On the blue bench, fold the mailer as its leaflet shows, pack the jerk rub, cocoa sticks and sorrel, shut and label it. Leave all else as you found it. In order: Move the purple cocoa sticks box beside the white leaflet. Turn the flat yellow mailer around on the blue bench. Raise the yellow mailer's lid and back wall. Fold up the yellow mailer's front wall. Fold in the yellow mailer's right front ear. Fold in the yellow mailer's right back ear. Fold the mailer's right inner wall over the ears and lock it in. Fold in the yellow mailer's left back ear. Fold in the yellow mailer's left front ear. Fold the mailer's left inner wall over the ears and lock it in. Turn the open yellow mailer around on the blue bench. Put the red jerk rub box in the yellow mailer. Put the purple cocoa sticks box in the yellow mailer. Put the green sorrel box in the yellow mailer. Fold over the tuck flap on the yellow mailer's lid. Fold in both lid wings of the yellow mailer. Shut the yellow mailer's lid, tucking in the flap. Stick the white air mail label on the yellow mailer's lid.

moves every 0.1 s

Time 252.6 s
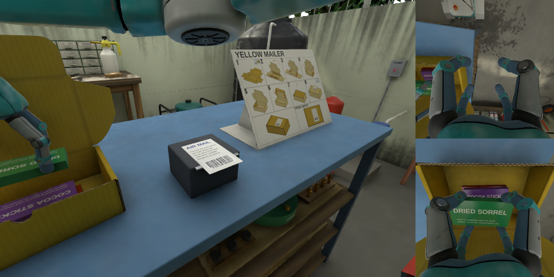C526 R429536305500600500401500511079t500451623i545500623m500543623r460500623e501483311 L407519254500600500491500400065t500539623i539500623m500461623r462500623e378484189 E460526

R501501500i485499498m503487498r511499498
R499514499i486499498m504487498r511499498
R498528498i486499498m504487498r510499498
R499532498i485499498m504487498r510499498
R500529499i485499498m504487498r510499498
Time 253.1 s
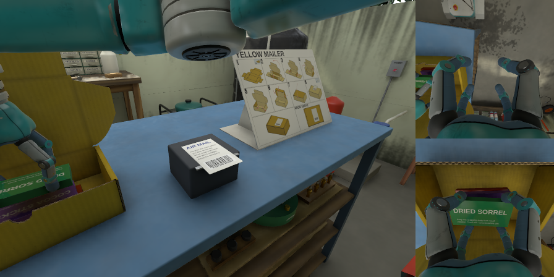C526 R428546304500600500401500511079t500451623i545500623m500543623r460500623e501488309 L407519254500600500491500400065t500539623i539500623m500461623r462500623e378484189 E460526

R501521500i485499498m504487498r510499498
R501513499i486499498m504487498r510499498
R500506499i486499498m504487498r510499498
Ri486499498m504487498r510499498
Ri486499498m504487498r510499498
Ri486499499m504488499r510499499
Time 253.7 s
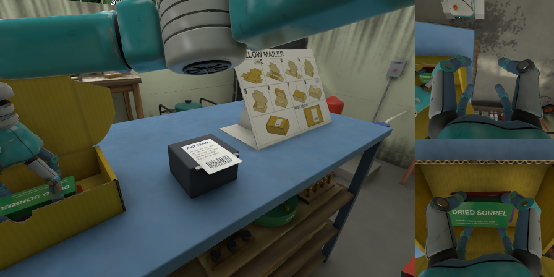C526 R428552305499600500401499511078t500451623i545500623m500543623r460500622e500491308 L407519254500600500491500400065t500539623i539500623m500461623r462500623e378484190 E460526

Rt500505500i489499499m503491499r508499499
Rt500502500i496500500m501497500r503500500
Rt500499500i501500500m500501500r499500500
Rt500498500i502500500m500502500r498500500
Rt500497500i503500500m500503500r497500500
Rt500496500i504500500m500504500r496500500
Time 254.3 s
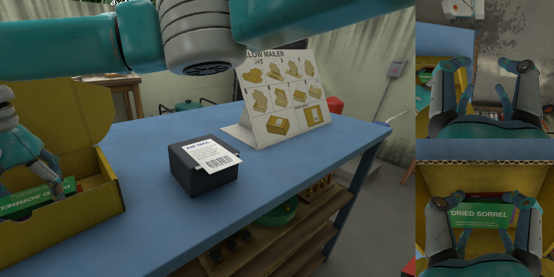C526 R428552304500600500401500511085t500448623i548500623m500546623r458500622e500491307 L407519254500600500491500400065t500539623i539500623m500461623r462500623e378484190 E460526

Rt500487500i513500500m500516500r480500501
Rt500481499i520500500m500523500r468500499
Rt500483500i522500500m500523500r459500496
Rr478500498
Rt500496500r496500500
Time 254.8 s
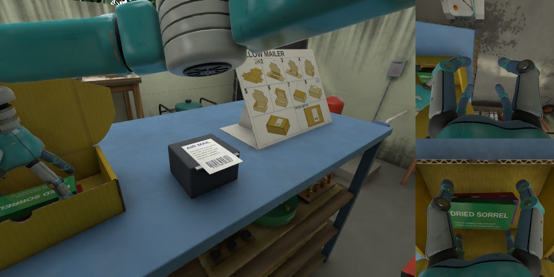C526 R428553304500600500401500511126t500427623i573500623m500572623r419500620e501491307 L407519254500600500491500400065t500539623i539500623m500461623r462500623e378484189 E460526

Ri501500500r507500503
Rr506500502
Rr501500499
Rt500501500r498500498
Rr497500497
Rr497500497
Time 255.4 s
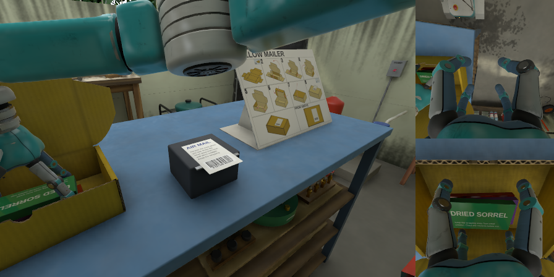C526 R428553304500600500401500511126t500427623i573500623m500573623r430500626e501491307 L407519254500600500491500400065t500539623i539500623m500461623r462500623e378484189 E460526

E502500
E518498
E547495
E581492
E607490
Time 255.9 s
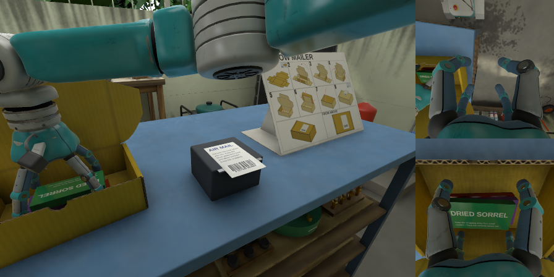C525 R438553312500600500402500522126t500428623i573500623m500573623r428500623e510492307 L410519264500600500480500402065t500539623i539500623m500461623r462500623e375485203 E466525

E617489
E608489
E582492
hold
hold
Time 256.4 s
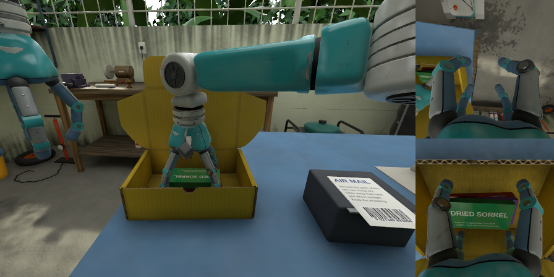C522 R495555332500600500429500571126t500428623i573500623m500573623r428500623e553493289 L446521306500600500431500428065t500539623i539500623m500461623r462500623e384486273 E499522

hold
hold
hold
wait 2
R500482499t500507500i493500500m500493500r507500500e503489504 L507500505506512494500e493493496
R500465499t500512500i488500500m500488500r513500500 L514502511512523488500e489495492
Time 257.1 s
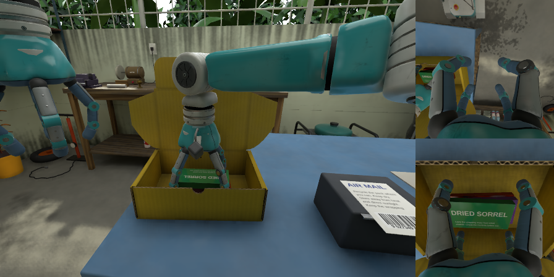C522 R497554332500600500431500573126t500428623i572500623m500573623r428500623e555491288 L449521307501600501428501431065t500539623i539500623m500461623r462500623e384485276 E500522

R500458499t500511500i488500500m500489500r512500500 L516502513514527486500
R500459497501500500500t500509500i489500500m500489500r511500500 L516503513514528485500e493518489
R504457493505500499500t500506500i489500500m500489500r512500500 L516503514514528485500
R508455486510500500500t500505500i489500500m500489500r512500500 L517504514514528485500
R512453480514500500500t500505500i489500500m500489500r512500500 L517503514514528486500
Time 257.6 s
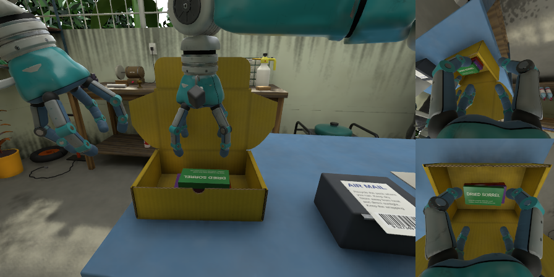C522 R499530329501600508431494572096t500444624i553500623m500553624r449500623e564481292 L459523317536591519409539485065t500539623i539500623m500461623r462500623e380492270 E500522

R513453478516501500500t500506500i489500500m500489500r512500500 L517503514514528486500
R513453477517501499500t500507500i488500500m500489500r512500500e525475502 L516503514515528485500
R512453478517500499500t500508500i488500500m500489500r512500500e519473501 L516503514515528485500
R508457489514500500500t500509500i488500500m500488500r507500500e511475500 L517503514514528485500e504513499
R502462503510500500500t500509500i495500500m500495500r505500500 L517504515514528486500e518521504
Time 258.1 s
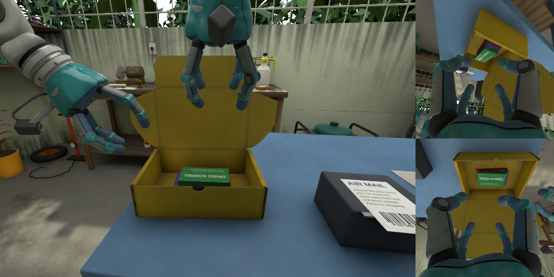C522 R506504320501593538432474568070t500454624i536500624m500538624r464500623e576468293 L469524325568573513430558541065t500539623i539500623m500461623r462500623e382500268 E500522

R494467522506500499500t500511500i495500500m500494500r504500500 L516504515514526487500
R488474535t500509500i498500500m500498500r501500500 L514510511512522488500
R486476542t500508498i485500496m500485496r514500496 L509516507508514492500
R486477544t500504500i499500500m500498500r502500500 L505522502504507497500
R489483545t500508498i490500497m500489497r510500497 L503515500
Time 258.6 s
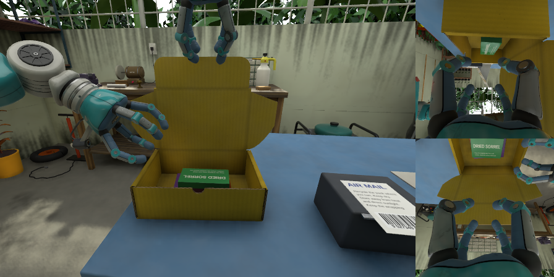C522 R500491339502591542431471567046t500467623i526500622m500527622r473500622e565459292 L475532330581559500458558570065t500539623i539500623m500461623r462500623e392512270 E500522

R493491543t500501500i505500501m500505501r495500501
R497496527 L500499499500500500500
R500498509t500498501
Rr497500501
hold
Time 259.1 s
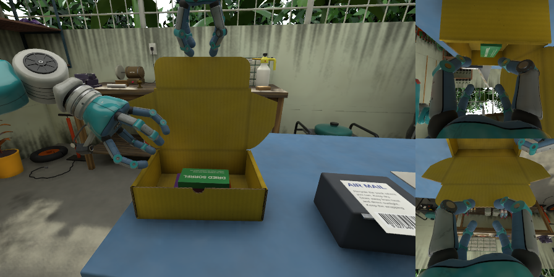C522 R498489351502591542431471566049t500469623i530500623m500531623r469500623e557457291 L476533330581559500459557571065t500539623i539500623m500461623r462500623e393512270 E500522

R500501499t500504500i497500500m500496500r503500500 L500499499
R499507500t500505500i496500500r505500500 L499503499
R499514501t500505500i496500500m500495500 L499507499
R499518501t500505500i496500500m500496500r504500500 L499509499
R499519501500499500500t500505500i496500500m500496500r505500500 L499508499
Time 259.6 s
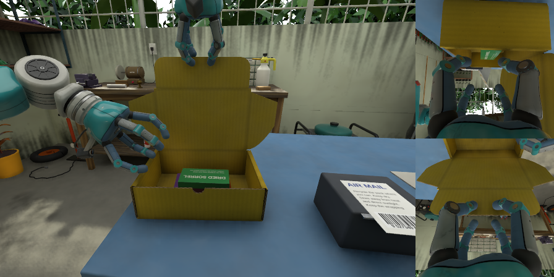C522 R498494352502591542431470566039t500475623i527500623m500526623r473500623e557460291 L475536330581559500459557571065t500539623i539500623m500461623r462500623e393514269 E500522

R499519501t500505500i496500500m500496500 L498508499500499500500
R500517501t500505500i496500500m500496500r505500500 L498508499
R500510498501500500500t500505500i496500500m500495500r505500500 L499505499
R500503496t500505500i496500500r505500500
R500499495502500500500t500505500i496500500m500495500r505500500
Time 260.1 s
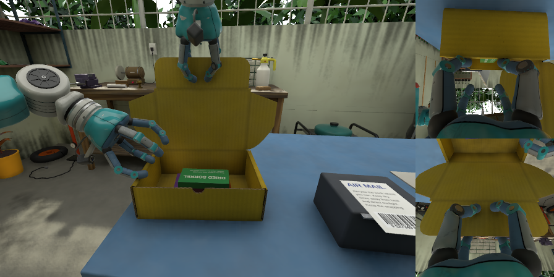C522 R498502352502590543431470566025t500482623i521500623m500521623r480500623e558465292 L475539330581558501458557570063t500537623i538500623m500461623r462500623e393515268 E500522

R500498495t500505500i496500500m500495500r505500500 Lt500502501
R500499495502500500500t500505500i496500500m500495500r505500500
R500499495t500505500i496500500m500495500r505500500 Lt500503501
R500499495501500500500t500505500i496500500m500495500r505500500 Li502500501
R499499495502500500500t500505500i495500500m500495500r505500500
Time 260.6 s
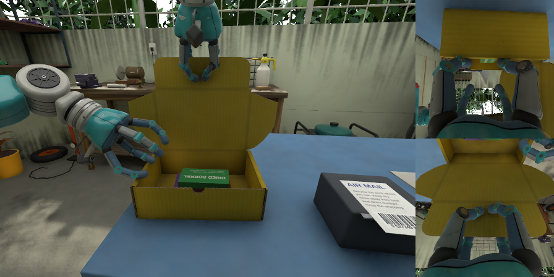C522 R498502349502589546431468565012t500490623i516500623m500514623r486500623e561465292 L475539330581559501458557570063t500537623i538500623m500461623r462500623e393515268 E500522

R499499495t500502500i495500500m500495500r501500500 Lt500504501
R500499496502500500500t500500499i495500500m500500499e504498501 Li503500500
R500499496i495500500m500500499e503497500
R500499495502500500500i495500500 Lt500505500
R500499495t500502499i498500499m500496499r504500498
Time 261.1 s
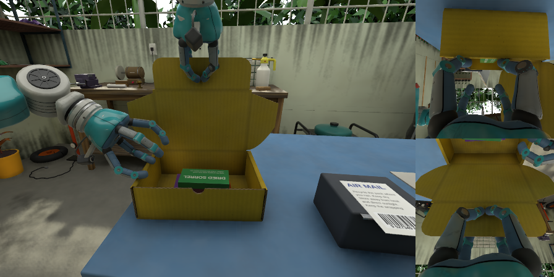C522 R498502348502588548431466564010t500490623i510500624m500513623r487500624e563465293 L475539330581559501458557570063t500537623i538500623m500461623r462500623e393515268 E500522

R500499496501500500500t500506497i492500495m500490495r511500495
R500499497501500500500t500510495i486500491m500484492r516500491 Li504500501
Rt500511494i483500489m500483490r517500490 Lt500506501
Rm500484491r516500491
Rt500509495
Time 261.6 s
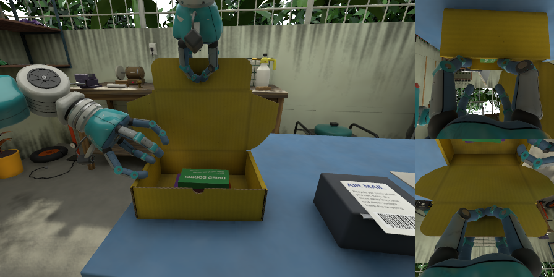C522 R498502346502587550431465563005t500493622i510500623m500511622r489500623e564465293 L475539330581559500458557570063t500538623i538500623m500461623r462500623e393515268 E500522

Ri484500490
Lt500507501i505500501
hold
R500497500
Lt500507500
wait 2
R500498497505500500500 Li505500500
R499499494509500500500
R500499492514500500500i485500491m501485491 Lt500507501
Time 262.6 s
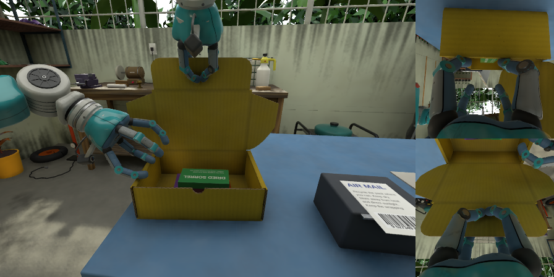C522 R498502345502584555431462561005t500493622i509500623m500511623r489500623e565466293 L475539330581559500458557570064t500538623i538500623m500461623r462500623e393515268 E500522

R500500491519500500500
R499502490524500499500 Lt500507501
R499503490528500499500
R499504490529500500500m501484491 Lt500507501
R500505491529500500500m501484491
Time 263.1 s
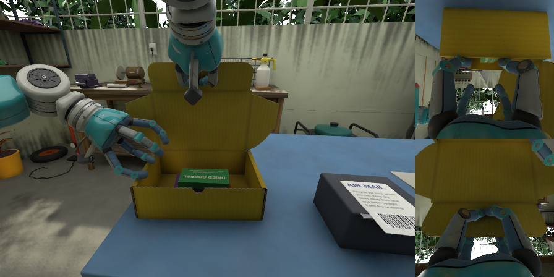C522 R498504341503553585430440539005t500493622i510500623m500511623r489500623e569469293 L475539330581558501458557570065t500539623i539500623m500461623r462500623e393515268 E500522

R499506492529500499500m501484491e493510500
R499507493529500499500m502484490e488511499 Le499500499
R499507494529499500500m502484490e485516498
R499507495527499500500m502484490e484518497
R500504497518500500500m502484490e489512498
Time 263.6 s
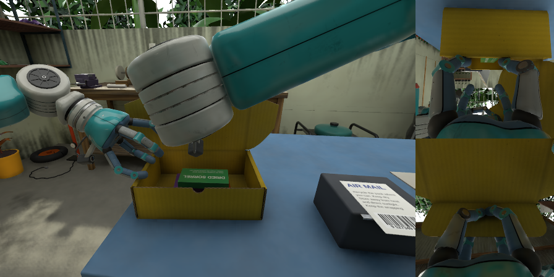C522 R498508339502509600429430508005t500493622i510500623m500511623r489500623e563477292 L475539330581559501458557571065t500539623i539500623m500461623r462500623e393514268 E500522

Rm502484490r516500490
R500498500502500500500m502484490
Rm502484491
Rt500507496i489500494m502488493r512500493 Lt500506500
R500501498500500500500t500502499i496500498m501496498r504500498
R500504496499500500500t500499500i501500500m500501500r499500500
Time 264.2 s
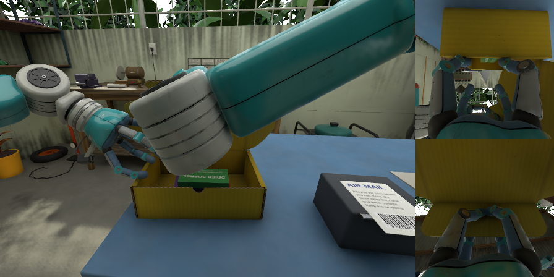C522 R498508338502500600429430501006t500493622i510500623m500512623r488500623e562478292 L475539330581559501458557571065t500540623i539500623m500461623r462500623e393514268 E500522

R500508495498500500500t500498500i503500500m500502500r498500500 Lt500505500
R500511496496500500500t500496500i504500500m500503500r497500500
R500511499495500500500t500495500i505500500m500503499r497500499
R500510501494500500500t500486501i512500500m500511499r489500499 Lt500504501
R500510503494500500500t500479501i520500500m500521498r480500498 Lt500499500i497500499m500505499r504500499
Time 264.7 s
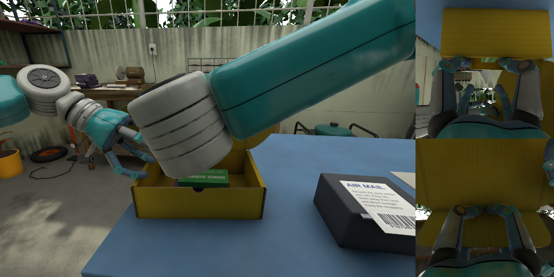C522 R498512337502507600430429506026t500483623i518500623m500522623r478500623e562479292 L475539330581559501458557571066t500540623i539500623m500461623r462500623e393515269 E500522

R500510504493500500500i517500501m500521498r480500498 Lt500493499i490500498m500511498r510500498
R500509504493500500500t500489500m500518498r483500498 Lt500489498i484500497m500515497r515500497
R501508504493500499500m500512498r489500498 Lt500493499i490500499m500509499r509500499
R501508504494500499500m500506499r495500499 Lt500499500i498500500m500501500r501500500
R501507504494500500500m500502500r499500500 Lt500508501i512500502m500488502r488500502
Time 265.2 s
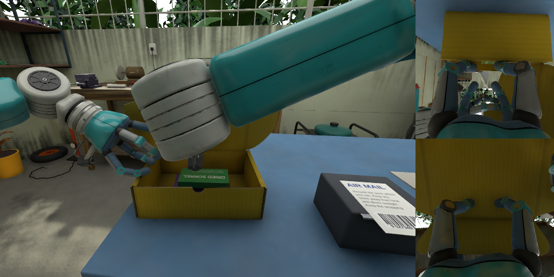C522 R497516339502518598429431514063t500468623i532500623m500544621r457500621e564480292 L475540330581559500458557570046t500531622i528500621m500472621r473500621e393515268 E500522

R501507503494500500500i501500500m500498501r503500501 Lt500508502i512500502r488500502
R501509503493500500500m500495502r506500501 Li511500502
R501510504492500500500m500492502r509500501 Lt500505501i508500501
R502511505491500500500m500489502r512500501e503500500 Lt500505501i507500501
R502512506490500500500m500486501r515500501e503500500
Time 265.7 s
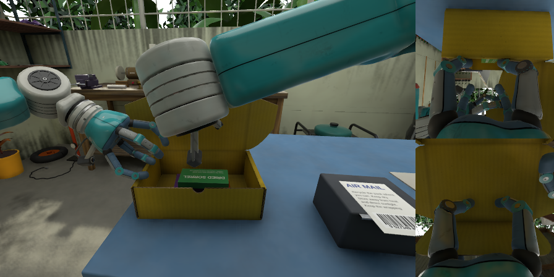C522 R497517341502526596430432520066t500468623i532500623m500546623r453500622e565480293 L475540330581559501458557570062t500537623i536500623m500462623r462500623e393515269 E500522

R502514507489500499500m500483500r518500500e503501500 Lt500505500i507500500
R502516508488500499500m500481499r521500499e503503500 Lt500504500i506500500
R502517509487500500500m500479498r523500498e503503500 Li506500500
R502517510487500500500m500477497r525500497e504503500
R503519509487500499500m500475496r528500496e504504500
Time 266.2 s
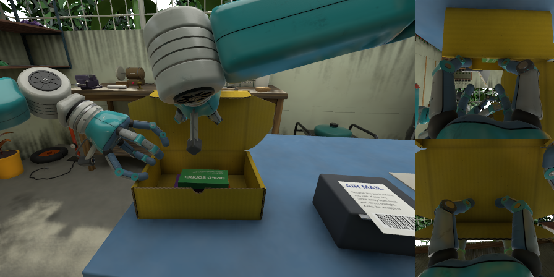C522 R497516345502540592430435530065t500468623i532500623m500546624r454500624e566478293 L475540330581558501458557571064t500539623i538500623m500462623r462500623e393515269 E500522

Rm500473495r530500495e502505500 Li506500501
R502521502m500470494r532500494
Rm500468493r534500493
Rm500466492r537500492
Rm500464491r539500491
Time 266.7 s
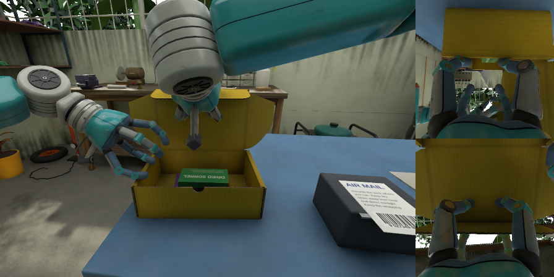C522 R497516346503541591430435531065t500468623i532500623m500546624r454500625e566477293 L475539330581558501458557570064t500539623i538500623m500462623r462500623e393515269 E500522

Rm500463490r540500489
R502520499m500461489r542500488 Lt500500501i502500500m500502500r502500500
R502514492m500462488r542500486 L496497502t500496500i496500500m500505500r505500500
R500492484498500501500m500488495r521500490 L494489502t500495500
R503484472498498500500m500514506r506500497 L492481499501499500500t500494499i495500500m500505500r505500500
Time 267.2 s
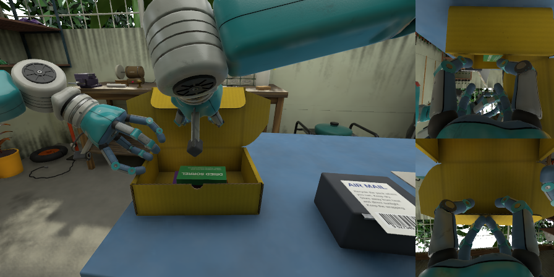C522 R498518342502545589430437534028t500468623i532500623m500509614r494500613e567477292 L474537330581559500458558570058t500536623i536500623m500465623r465500623e392513268 E500522

R508484467495496500500m500521508r493500504 L489478499501498501500t500495500i495500500m500504500
R516487465489492499500m500522507r478500509e528485500 L479479502500494503500t500496499i494500499m500505499r506500499
R524491465485488498500m500517504r475500509e541484498 L468478505499489504500t500499500i499500500m500501500r501500500
R536494475485483498500m500508501r479500506e559486492 L462477505499486505500i499500500
R546499490488480497500m500501500e572487484 L462479505499485506500
